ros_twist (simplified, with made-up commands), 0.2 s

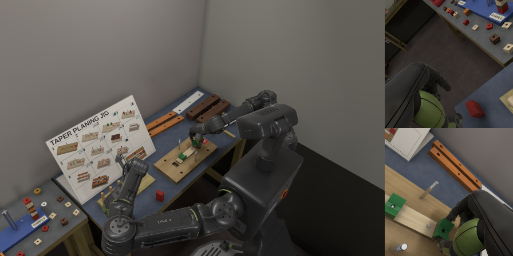R 451 -178 78, -1 -5 -100, 100 -6 -1, 17, tips 15 23 124, 16 67 125, 6 44 65, -10 41 58, -21 41 52. L 397 369 137, 0 -1 -100, -11 -99 1, 28, tips 15 -17 124, 15 -76 125, 6 -44 74, -9 -40 65, -22 -39 59. Base. Camera -189 710 1204, 44 -58 -68, -75 -65 7

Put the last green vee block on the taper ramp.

right_twist: {linear: {x: 0.015, y: 0.083, z: -0.024}, angular: {x: -0.05, y: 0.00, z: 0.20}}
right_gripper: {position: 0.003}
right_thumb: {thumb_x: 0.000, thumb_y: 0.000, thumb_z: 0.000}
right_index: {index_x: 0.000, index_y: 0.000, index_z: 0.000}
right_middle: {middle_x: 0.000, middle_y: 0.000, middle_z: 0.000}
right_ring: {ring_x: 0.000, ring_y: 0.000, ring_z: 0.000}
right_little: {little_x: 0.000, little_y: 0.000, little_z: 0.000}
left_twist: {linear: {x: 0.000, y: 0.003, z: -0.001}, angular: {x: 0.00, y: 0.00, z: 0.00}}
left_gripper: {position: 0.028}
left_thumb: {thumb_x: 0.000, thumb_y: 0.000, thumb_z: 0.000}
left_index: {index_x: 0.000, index_y: 0.000, index_z: 0.000}
left_middle: {middle_x: 0.000, middle_y: 0.000, middle_z: 0.000}
left_ring: {ring_x: 0.000, ring_y: 0.000, ring_z: 0.000}
left_little: {little_x: 0.000, little_y: 0.000, little_z: 0.000}
cmd_vel: {linear: {x: 0.000, y: 0.000}, angular: {z: 0.00}}
